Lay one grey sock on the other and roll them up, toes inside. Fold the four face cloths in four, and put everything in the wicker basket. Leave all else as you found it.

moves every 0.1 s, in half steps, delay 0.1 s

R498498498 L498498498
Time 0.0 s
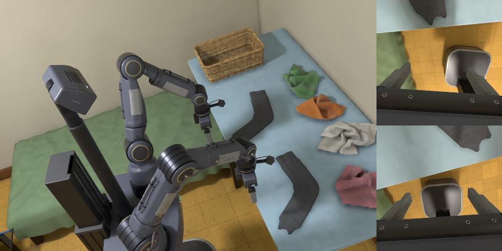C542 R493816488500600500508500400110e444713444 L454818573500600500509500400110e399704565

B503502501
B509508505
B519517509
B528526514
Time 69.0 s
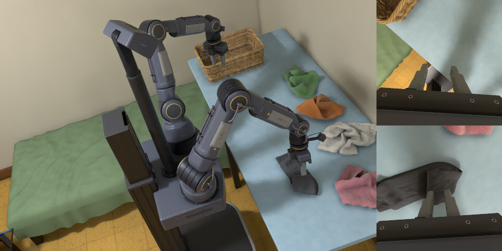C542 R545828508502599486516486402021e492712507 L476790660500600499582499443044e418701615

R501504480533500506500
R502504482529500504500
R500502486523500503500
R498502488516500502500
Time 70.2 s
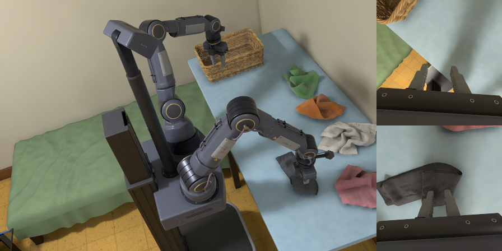C542 R546832502498599514511514402023e497714485 L476790659500600499582500443044e418701615

R497542492498514500500
R497542496500508500500
R498536498
R498526500
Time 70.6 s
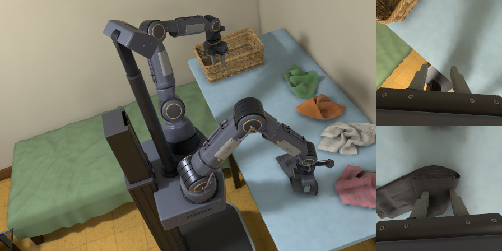C542 R546841501499599513502513401041e502718487 L476790659500600499582500443044e418701615

R500512498
hold
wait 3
R498502500
R498504500
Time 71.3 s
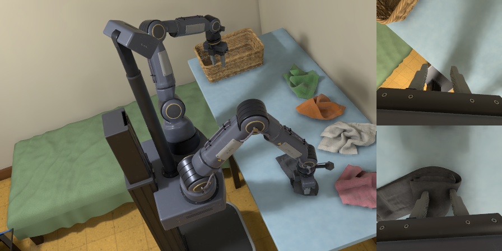C542 R546843501499599513502513401041e504720487 L476790659500600499582500443044e418701615

hold
hold
hold
R500504498
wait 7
R498504500498500498493
R499502504
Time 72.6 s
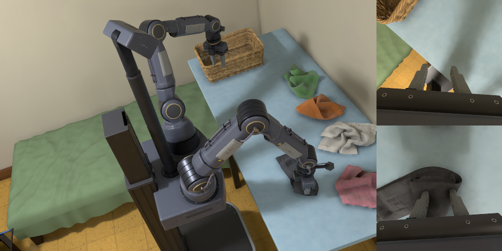C542 R546844501499599513502513401041e504720487 L476790660500600499582500443044e418701615

R499502506
R499504506500500500504
R497502506500500500493
R497502506
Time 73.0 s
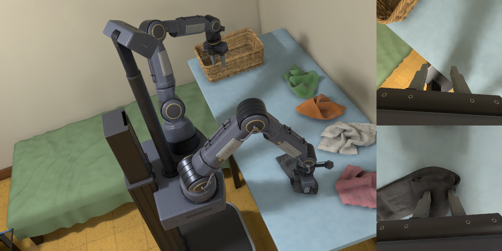C542 R546844502500599512502512401034e504720488 L476790660500600499582500443044e418701615

R497504508
R497502506500500500504
R497502506
R498504502498500500493
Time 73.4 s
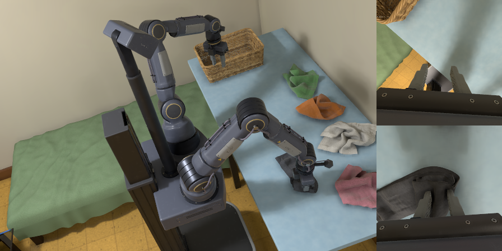C542 R546844504500599513502513401027e504720489 L476790660500600499582500443044e418701615

R498504500
hold
hold
R498504498500500502493
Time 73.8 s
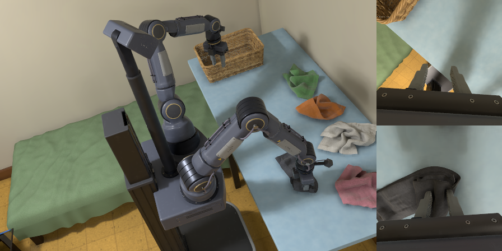C542 R546844504500599512502512401023e504720490 L476790659500600499582500443044e418701615

hold
R497504496500500500493
hold
R497504496500500500496
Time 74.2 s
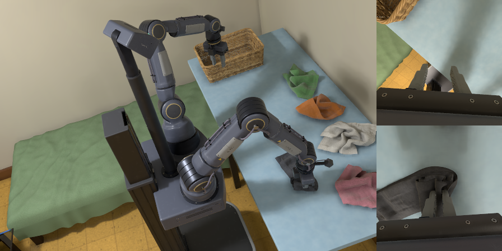C542 R546844505499599513502513401011e504720489 L476790660500600499582500443044e418701615

hold
R498504498498500500497
hold
hold
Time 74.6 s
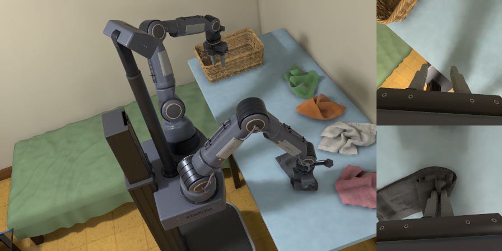C542 R546844505500599513502513401006e504720489 L476790660500600499582500443044e418701615

R498498498
R498496498496500501500
R496496501492500499504
R496490503484498498500
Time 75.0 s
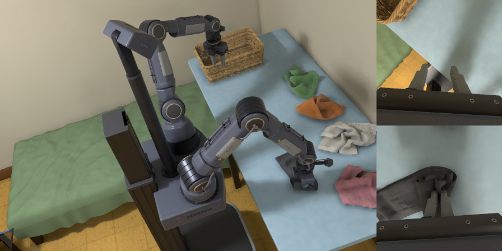C542 R546843505499599512502512401006e504719490 L476790659500600499582500443044e418701615

R495482505480496499500
R495478507476494499500
R495476509472494500500
R495476511471496498500
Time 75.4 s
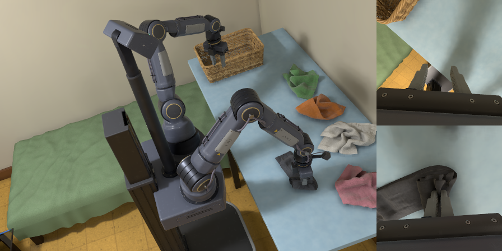C542 R546840506500600498505498400006e500717501 L476790659500600499582500443044e418701615

R496478513471494498500
R496478513471494498500
R494480513471494498500
R494484513471492496500
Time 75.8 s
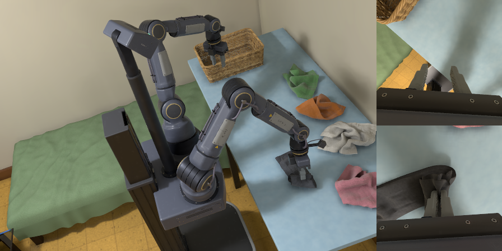C542 R545835508502597477509477403006e494717516 L476790660500600499582500443044e418701615

R494488513471492496500
R494492515471494496500
R494494515473494495500
R496496515473492495500
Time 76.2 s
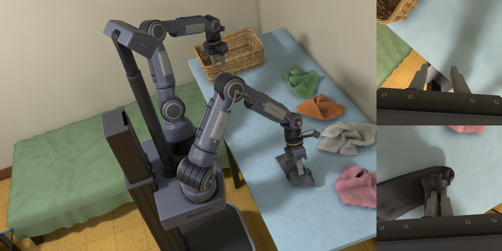C542 R544833512506590457512457411006e488721530 L476790660500600499582500443044e418701615

R494496513473494495500
R494498513471494496500
R494498513473492495500
R496498513475492495500
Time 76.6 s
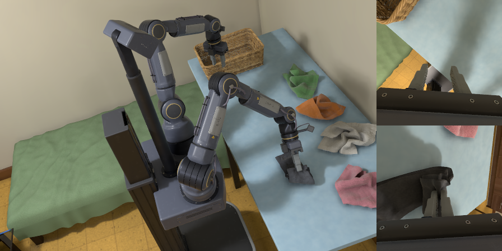C542 R543832515512579440515439422006e483728543 L476790660500600499582500443044e418701615

R495498511479494495500
R495498509483496496500
R497498504490498497500
R496500501494498499500
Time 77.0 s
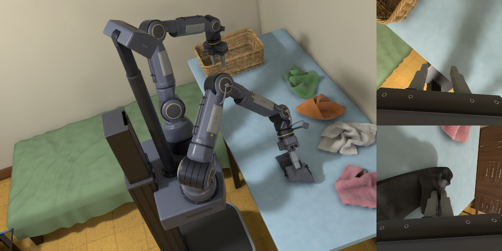C542 R542832518517568429516427434006e478735552 L476790660500600499582500443044e418701615

R498500498
R498500498500500500500
hold
hold
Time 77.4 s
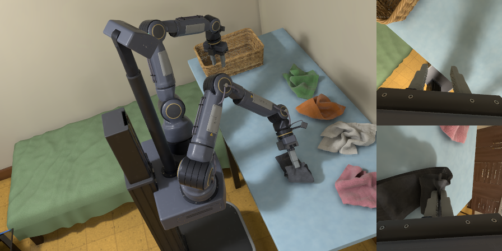C542 R542832519518566427516425436006e477737553 L476790660500600499582499443044e418701615

hold
R500498498
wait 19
R498502502498498500500
R497504508494496499500
R496504515490494497500
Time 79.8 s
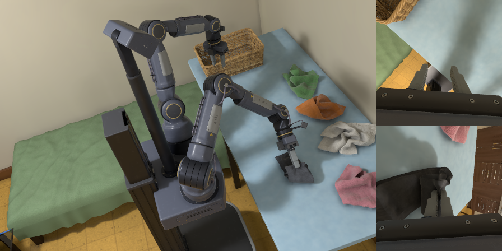C542 R542832519519566427517425436006e477737553 L476790660500600499582500443044e418701615

R494506517489492495500
R494508519487492496500
R495510521487492496500
R495512521492492497500
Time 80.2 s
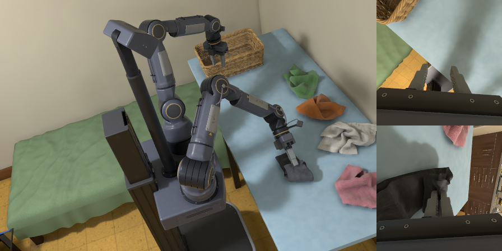C542 R541834523524558423518419444006e473742558 L476790660500600499582500443044e418701615

R492512519
R492514519500496500500
R494514519500496500500
R496512515500496500500
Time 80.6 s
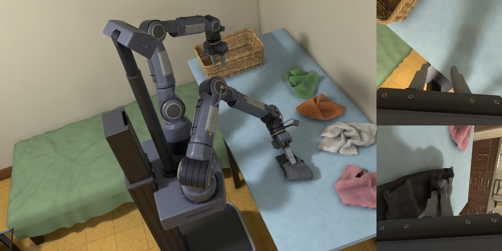C542 R540837528528556422519417447006e471746561 L476790660500600499582500443044e418701615

R497508510
hold
R498500500
hold
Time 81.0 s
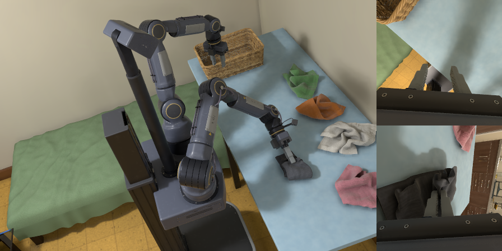C542 R540838530529556423520417447006e470748562 L476790660500600499582499443044e418701615

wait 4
R500500498500500500515
hold
hold
R498498498
hold
hold
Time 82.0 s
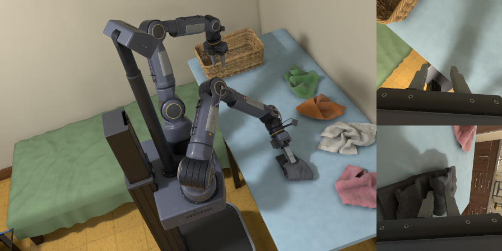C542 R540838530529556423520417447021e470748562 L476790660500600499582499443044e418701615

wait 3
R495494507
R492488517
R489480526
R488476528502500500500
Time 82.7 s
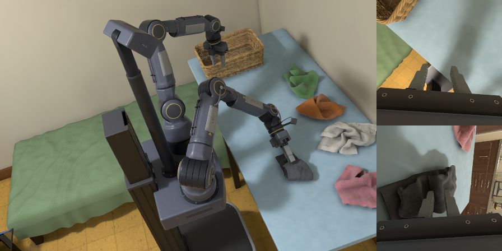C542 R539837532529556423520417447021e470748562 L476790660500600499582499443044e418701615

R492474515515500504500
R496472503525500509500
R501470492532500512500
R502472488536500513500
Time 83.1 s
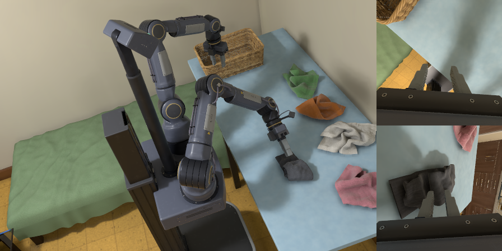C542 R537832536527564428522423440021e469739558 L476790660500600499582499443044e418701615

R506474483536500513500
R506476481536500513500
R506482481536502513500
R504490481536502513500
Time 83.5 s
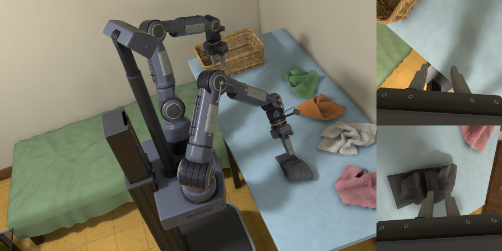C542 R538827534520583448529444423021e474723543 L476790660500600499582499443044e418701615

R504498481534500514500
R504502481534500514500
R504502481536502513500
R503502479536502513500
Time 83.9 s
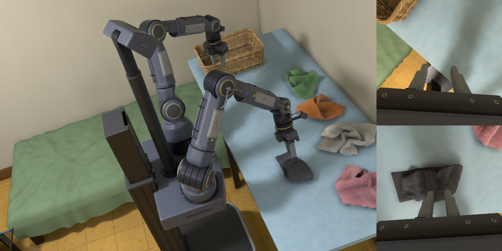C542 R540826530511595470533469411021e482714526 L476790660500600499582499443044e418701615

R501504478534502512500
R503504477536502511500
R503504479532500512500
R504504481528500510500
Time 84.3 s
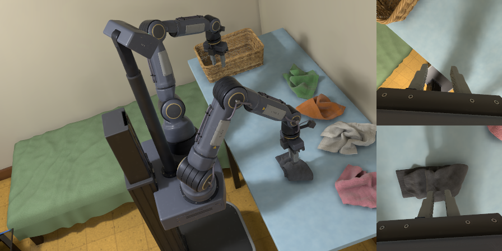C542 R540827526502600496533496406021e490711507 L476790660500600499582499443044e418701615

R502504486521500507500
R500502488515502504500
hold
R497500496502500500500
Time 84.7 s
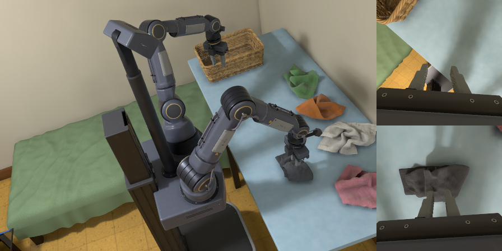C542 R541828523496599512533513406021e494712496 L476790659500600499582500443044e418701615

hold
hold
R501508496502502502525
R501518492506506503500
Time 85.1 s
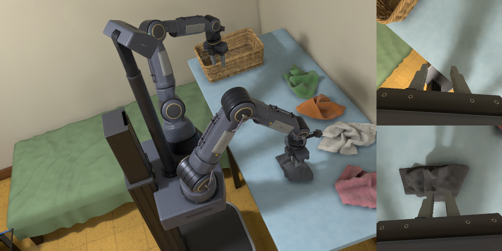C542 R541828522496599513533514407021e494712495 L476790660500600499582500443044e418701615

R500532488508508503500
R500540488508510503500
R501546492506508503500
R500544498504504501500e529526504
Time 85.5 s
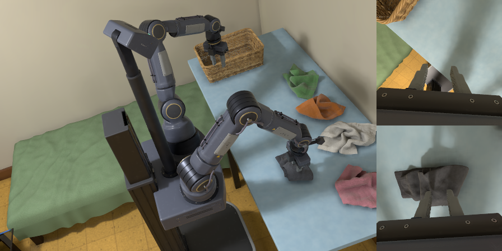C542 R542834521494598518527519406036e499715492 L476790659500600499582500443044e418701615

R498536498e521520509
R498526498
R498514498
hold
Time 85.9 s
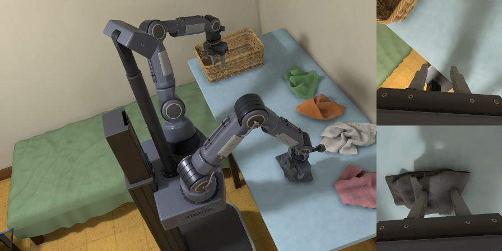C542 R542842520494598520525521406046e504720493 L476790660500600499582500443044e418701615

hold
hold
hold
hold
R498504500
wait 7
R498504498
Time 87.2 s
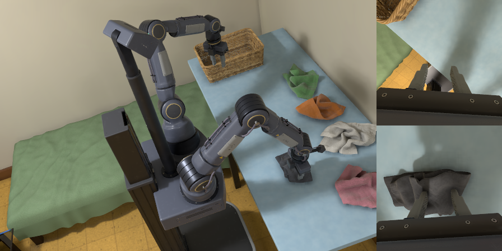C542 R542843520494598520525521406045e504720494 L476790660500600499582500443044e418701615

hold
R498504498500500500493
R498502500
R497502504
R497502506502500500504
R495502507
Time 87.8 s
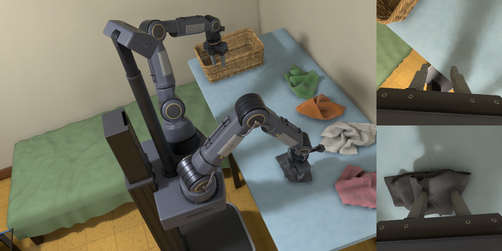C542 R542843521495598520525520405040e504720494 L476790660500600499582500443044e418701615

R495502507502500500493
R495500507
R495502507500500502500
R495502507500500502493
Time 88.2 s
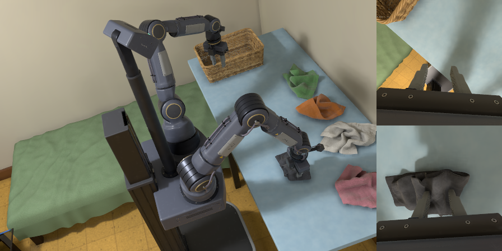C542 R541843522495598520525521406032e504720494 L476790659500600499582500443044e418701615

R497500504500500500493
R496502503500500500493
R496502501500500500493
R496502501500500500493
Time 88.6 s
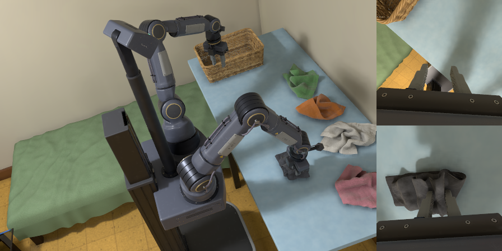C542 R541843523495598520525521405019e504720495 L476790660500600499582500443044e418701615

R496502501500500500493
R498502500500500502494
R498502498500500502495
hold
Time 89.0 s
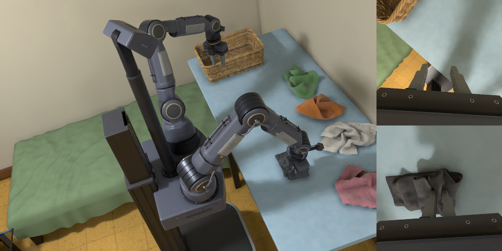C542 R541843523494598520525521405008e504720495 L476790660500600499582500443044e418701615

R496502501500498500497
R498498498500500500500
R498496500498500498500
R496496503494500497500
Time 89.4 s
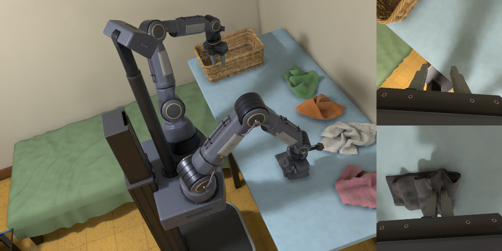C542 R541842523494598520525521405007e504720495 L476790660500600499582500443044e418701615

R495490505487498496500
R495484505483498494500
R495480507477498495500
R495480509475498493500
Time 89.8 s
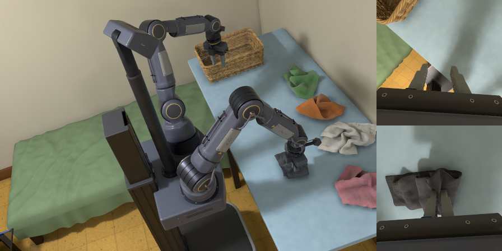C542 R540840524498599510527510404007e500718502 L476790660500600499582500443044e418701615

R495480511475496491500
R495480511473498491500
R495482511473500491500
R494484513473498491500
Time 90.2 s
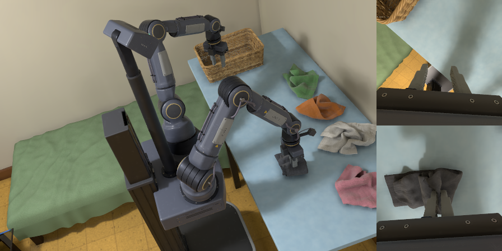C542 R540836527503600491528490405007e493716516 L476790660500600499582500443044e418701615

R494484513473498491500
R494486513475500491500
R494488515473500491500
R494492513473498491500
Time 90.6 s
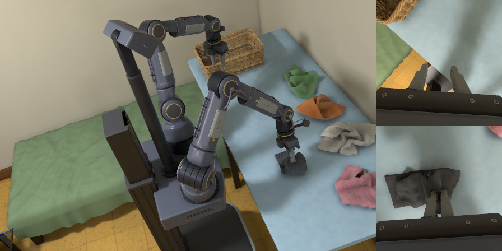C542 R539833530509595472527470409006e484718530 L476790660500600499582500443044e418701615

R494494515473498491500
R494494515473498491500
R494496515475498491500
R494496513475498491500
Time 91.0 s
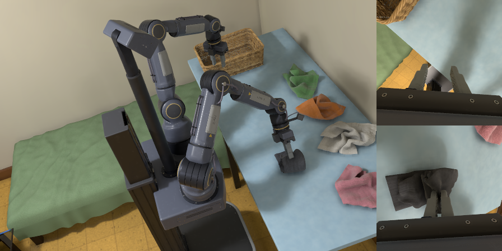C542 R538832534515587453526451417006e476724543 L476790660500600499582500443044e418701615

R494496513473498491500
R492498515475498491500
R492498517477498491500
R494498513479498493500
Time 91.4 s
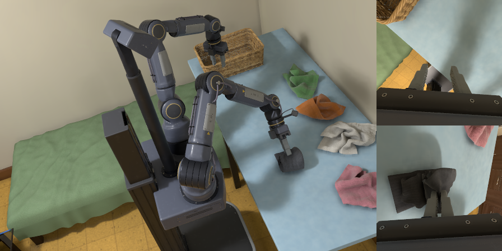C542 R536831538521575438524434428006e470733554 L476790660500600499582500443044e418701615

R495498509483498494500
R497500506487498496500
hold
R498500498498500500497
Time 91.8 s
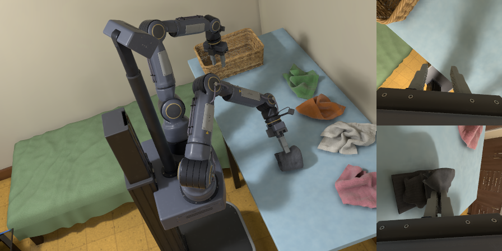C542 R536831540525567430522426437006e466740559 L476790660500600499582499443044e418701615

hold
R500498498
hold
R500498498500500500504
hold
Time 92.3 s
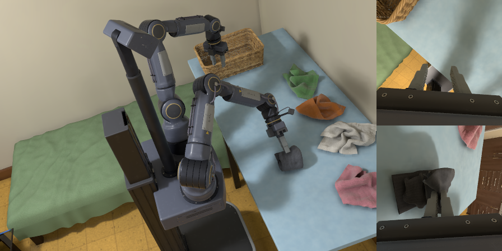C542 R536831540525567430522426437006e466740559 L476790660500600499582499443044e418701615

hold
R496500503498500498500
R495502507494500497500
R492504513490500497500
R492506517489500495500
R492506519489500495500
